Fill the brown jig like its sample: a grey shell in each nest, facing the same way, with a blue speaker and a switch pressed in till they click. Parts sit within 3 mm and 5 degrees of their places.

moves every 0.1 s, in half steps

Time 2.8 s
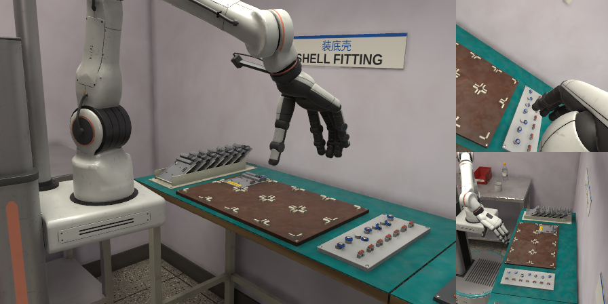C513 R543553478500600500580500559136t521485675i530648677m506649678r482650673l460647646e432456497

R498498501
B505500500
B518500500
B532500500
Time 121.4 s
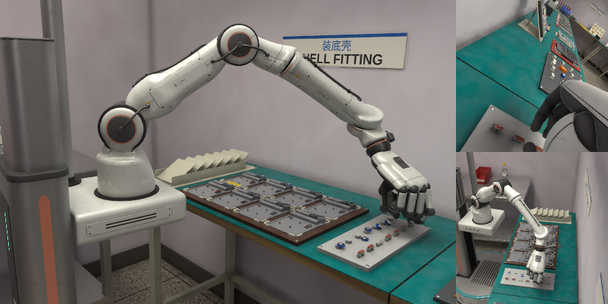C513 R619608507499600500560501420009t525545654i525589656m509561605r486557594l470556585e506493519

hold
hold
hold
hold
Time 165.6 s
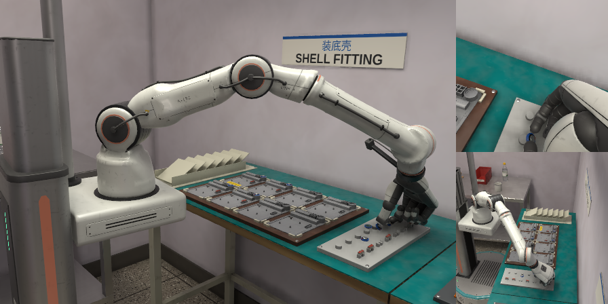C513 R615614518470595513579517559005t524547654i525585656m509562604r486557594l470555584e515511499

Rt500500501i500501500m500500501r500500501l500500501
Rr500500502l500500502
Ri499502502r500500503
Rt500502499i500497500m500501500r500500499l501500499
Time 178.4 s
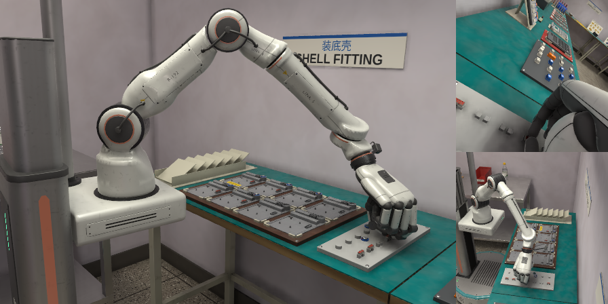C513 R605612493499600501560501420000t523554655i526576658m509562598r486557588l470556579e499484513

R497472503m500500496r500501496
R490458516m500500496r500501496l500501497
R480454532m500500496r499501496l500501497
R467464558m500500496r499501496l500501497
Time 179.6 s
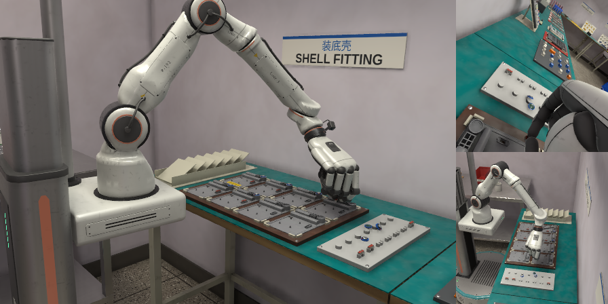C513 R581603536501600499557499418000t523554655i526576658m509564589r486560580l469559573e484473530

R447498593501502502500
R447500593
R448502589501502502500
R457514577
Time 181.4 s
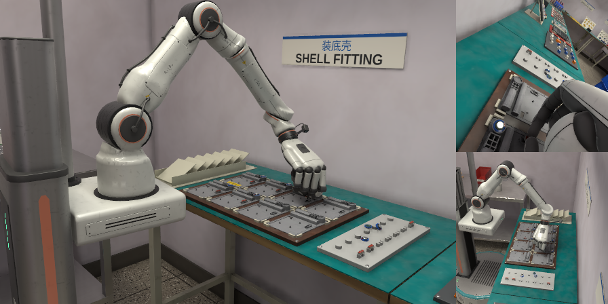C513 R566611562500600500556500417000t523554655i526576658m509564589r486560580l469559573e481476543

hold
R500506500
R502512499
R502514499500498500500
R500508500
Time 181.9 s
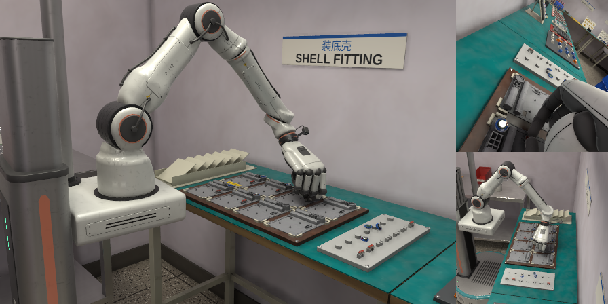C513 R566613562500600500556500417000t523554655i526576658m509564589r486560580l469559573e482477544

R497504500
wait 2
Rt502510495i502489494
R499500498t501500500i500499500
Rt500499500i500501500
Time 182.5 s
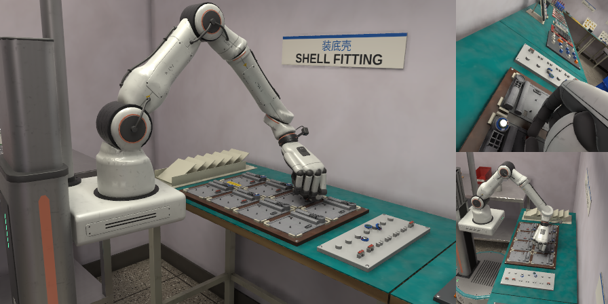C513 R566613562500600500557500418000t523554655i526576658m509564589r486560580l469559573e482477544

Rt500498500i500502500
Rt500497500i500503500
R497496500t500497500i500504500
R495484504t500492500i498511500m500499506r500500504l500499502
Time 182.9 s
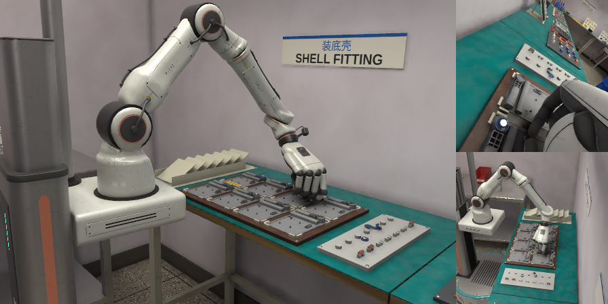C513 R566613562500600500557500418000t524551655i526579658m509564589r486560580l469559573e482477544

R490474510t500492500i498511499m500499508r500498505l501497508
R484480518t501495500i499508499m500499508r500496506l500499506
R479494525m499500509r500498507l500499503
R484506518m499500508l500500502
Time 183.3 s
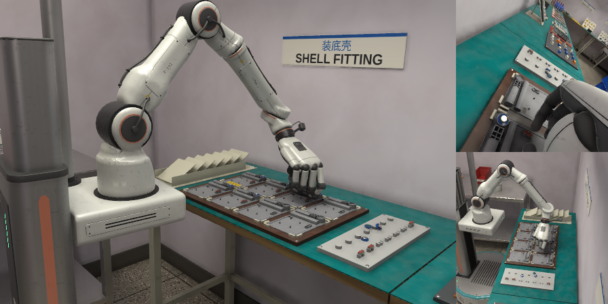C513 R563610566500600500557500418010t524544655i525589657m509562599r486557587l469557579e479476545

R494512505m500500503r500500506l501500502
R500520497m500500503r500500503
R500528497i500499500r500500503l501500502
R499540498r500500502l500500502
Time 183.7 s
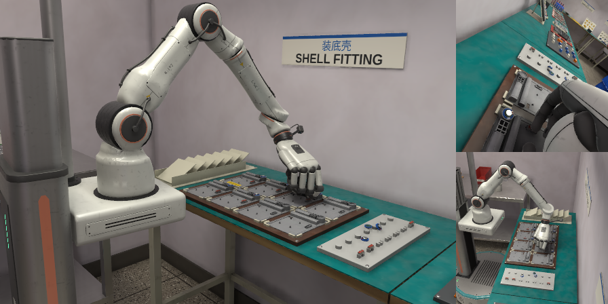C513 R563613567501600500556499417009t524544655i526587653m509562604r486557592l469557581e480477546

R496546498i499503504m500500502l500500502
R494520499i498505507m500500501l500499502
R492492499i498506510
R485478494i498507510
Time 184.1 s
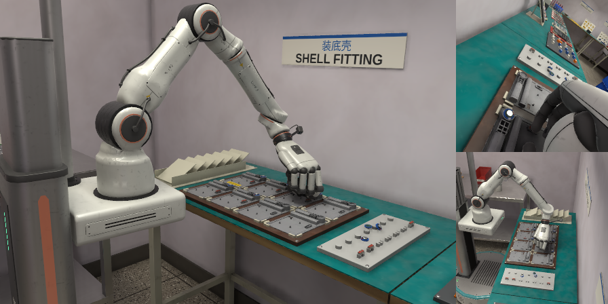C513 R563612567502600500557499418008t524545655i525586655m509562605r486557594l469556584e480477546

R483474488i498506506l501500501
R488478489i499504503l501500501
Ri500499498
Ri501497496
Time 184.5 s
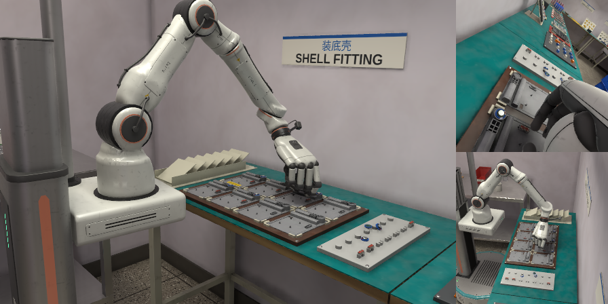C513 R561609566501600500557500418011t524544655i524592660m509562605r486557594l470556585e477474544

hold
R499496498t500498500i500500498
R502482493501496502500t500496500i500504499
R507466487503492500500
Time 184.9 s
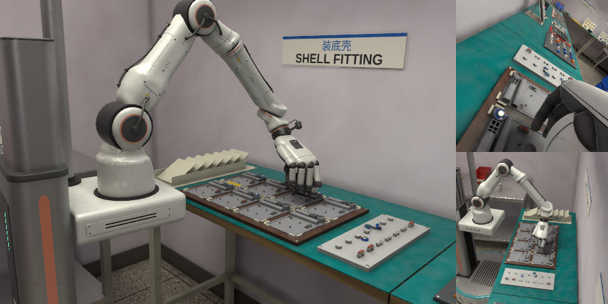C513 R561607565500600500558500418012t524543655i525591657m509562605r486557594l470556585e477473543

R517468473507482502500
R528480462508472504500
R536492452511468507500
R541496449511466507500
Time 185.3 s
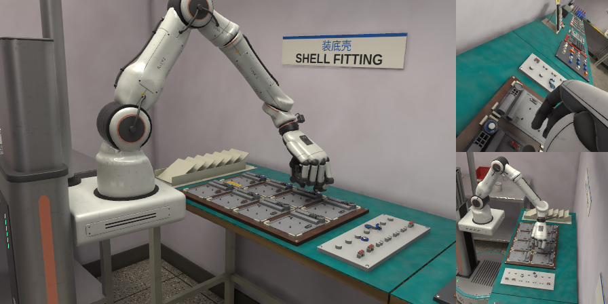C513 R567603558496600506571507430016t524540655i525593656m509562605r486557594l470556585e475469534

R538498448510466510500
R538498448510466510500
R539496447510466510500
R538498448512466508500
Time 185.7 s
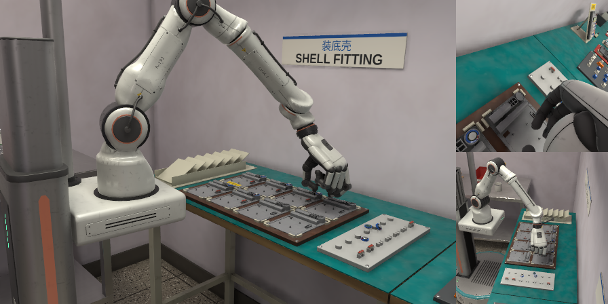C513 R575603548485598511586518452016t524540655i525593656m509562605r486557594l470556585e478468526

R536498452513470507500
R533498455512472506500
R531498459514474504500
R528498462514474501500
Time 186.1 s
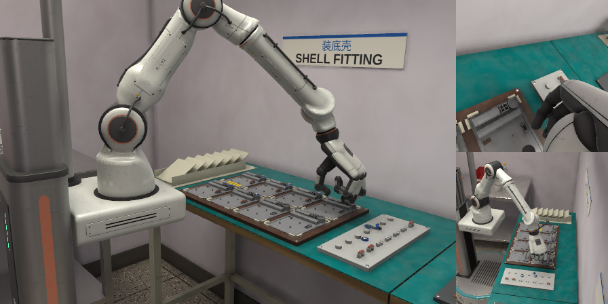C513 R582603539477596516593527474016t524540655i525593656m509562605r486557594l470556585e483471519

R528500462516476500500
R527500460516476500500
R528500459517474499500
R530498460519472498500
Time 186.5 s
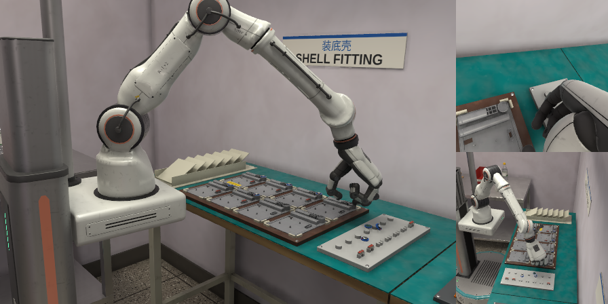C513 R589603531473594521596529496016t524540655i525593656m509562605r486557594l470556585e489475511

R531500456520470496500
R533500455522470495500
R535500454522468495500
R533498455520468496500
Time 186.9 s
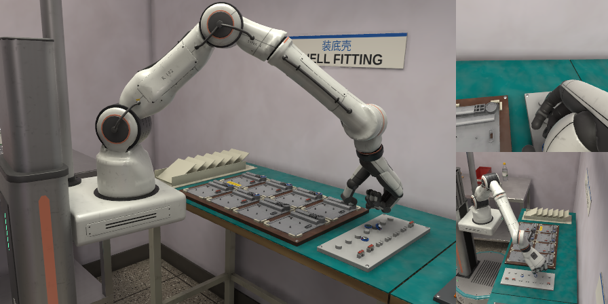C513 R595603523470591527595526519016t524540655i525593656m509562605r486557594l470556585e498484502

R535500454520468496500
R535502454520468496500
R531512456517470499500
R530524460516472500500
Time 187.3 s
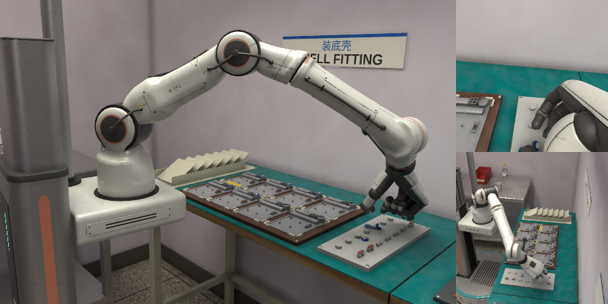C513 R603603513465588531587519545016t524540655i525593656m509562605r486557594l470556585e509500493

R522534469513478500500
R510538484507486499500
R502530496503494500500
R499516498
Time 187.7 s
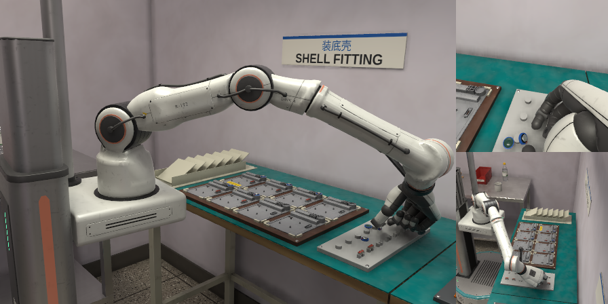C513 R608611507460586532579515559016t524540655i525593656m509562605r486557594l470556585e515517488

hold
hold
hold
hold
hold
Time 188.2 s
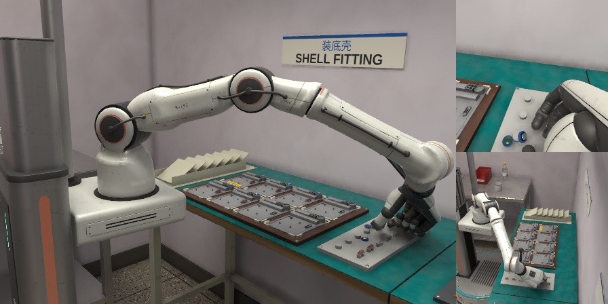C513 R608612507460586532580515558016t524540655i525593656m509562605r486557594l470556585e515518488

R497496503
hold
R497496503
hold
hold
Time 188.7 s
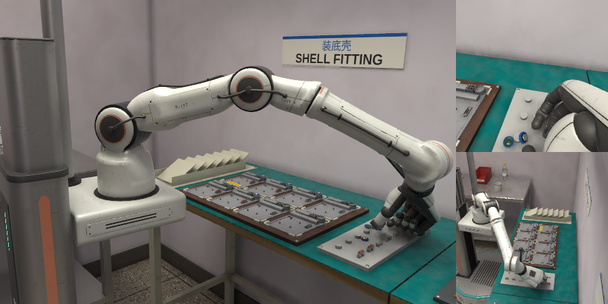C513 R607611508460586532580515558016t524540655i525593656m509562605r486557594l470556585e515517488

R497500503t500505499i500498500
R495500507t500507499i500495500
R492502512t500506500
R491502515t500502500i500495500
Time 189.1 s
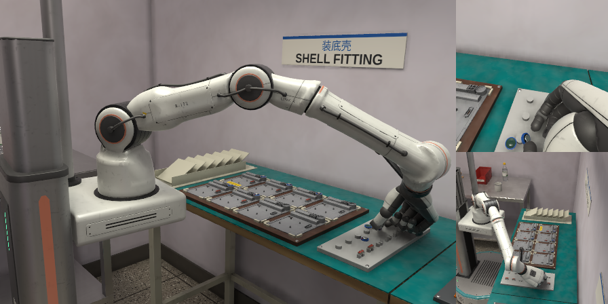C513 R607612509460586532580516558007t524547654i525589656m509562605r486557594l470556585e515516489

R492504512
R495502507t500498499i500498499
R495502504t500505498i501493497m500500497r500501497l500500497
R495500504t500498500i500499500m500500501r499500500l500499500
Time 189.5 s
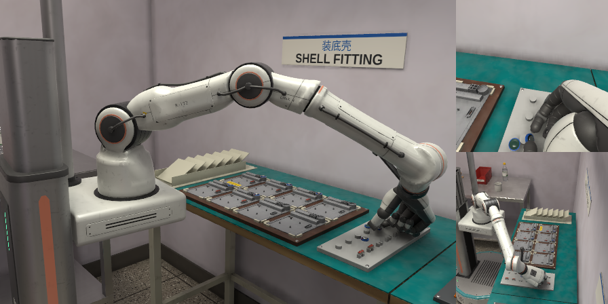C513 R606613510460586532580516558004t524548653i525585655m509562604r486557592l470556583e515515490

Rt501505498i501493498m500500498r500500498l500500498
Rt500499502i500502502m500500502r500500502l500500502
Rt500500501l500500501
Ri499503501
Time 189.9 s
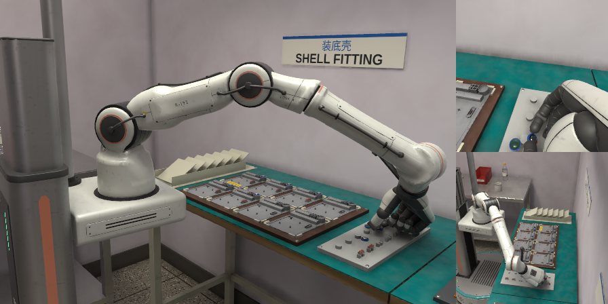C513 R606613511460586532580516558004t525548654i526586657m509561605r486557594l470555585e515515490

Rt500500501i499500500
Rt500505500i500495500
hold
Rt500505500i501495500
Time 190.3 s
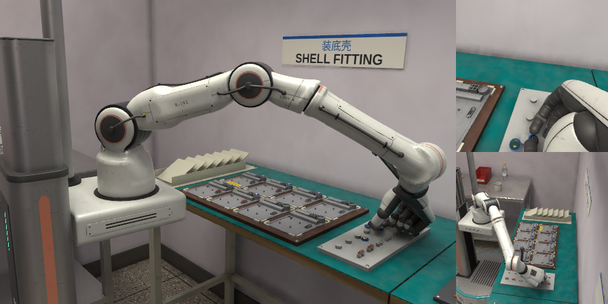C513 R606613511460586532580515558001t525550655i525583657m509561605r486557594l469555585e515515490

Rt500501499i501498499
Rt500503498i501496498m500500497r500500497l501501498
Rm500500496r500500496l501501496
Rt500504498i500496498m500500496r500500496
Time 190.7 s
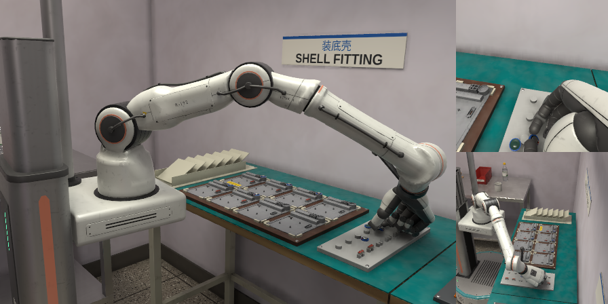C513 R606613511460586532580516558001t524550655i526582657m509561602r486557591l470556582e515515490

Rm500500496r500501496l500500497
hold
hold
R500498497
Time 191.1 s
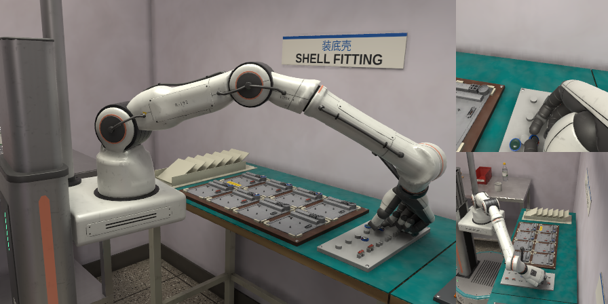C513 R606613511460586532580516558001t524550655i526582657m509562599r486558588l470556580e515515490

R502498496m500501499r499501499l500501499
hold
hold
hold
